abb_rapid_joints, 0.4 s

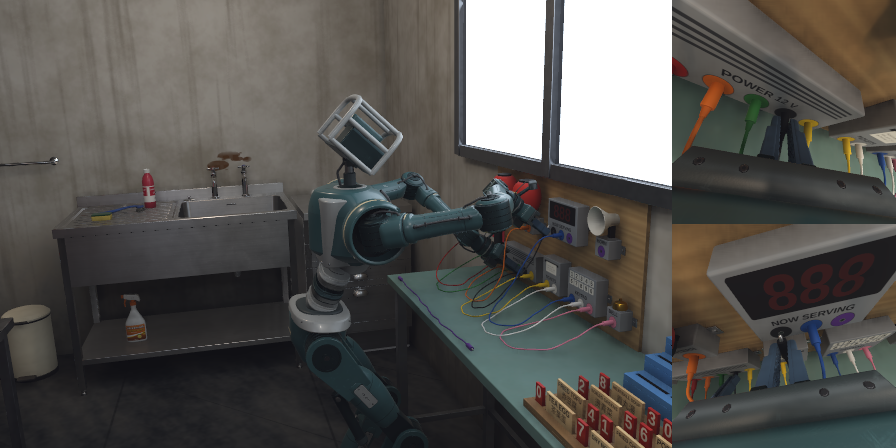R joints 103 32 -95 99 -127 74 -106, 613 -110 257, 77 -2 -64, -1 -100 2, 12. L joints 97 26 -123 94 -152 39 -57, 622 65 77, 76 -26 -60, -1 -92 39, 12. Torso joints 348. Base. Camera -369 -1802 717, 19 96 -22, 98 -20 -4
T_ROB_R: MoveAbsJ [103.2,31.8,-94.6,99.2,-126.5,73.8,-106.2], vmax, fine, tool0;
T_ROB_R: g_MoveTo 11.6;
T_ROB_L: MoveAbsJ [97.4,25.5,-122.8,94.1,-152.0,39.3,-57.3], vmax, fine, tool0;
T_ROB_L: g_MoveTo 11.6;
Set_torso [348.4];
Set_base [0.0,0.0,0.0];

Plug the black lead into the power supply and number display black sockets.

T_ROB_R: MoveAbsJ [103.6,32.0,-94.5,100.8,-126.3,75.4,-104.8], vmax, fine, tool0;
T_ROB_R: g_MoveTo 0.0;
T_ROB_L: MoveAbsJ [97.4,25.7,-122.7,94.8,-152.1,39.6,-57.2], vmax, fine, tool0;
T_ROB_L: g_MoveTo 0.0;
Set_base [-0.3,0.0,0.0];
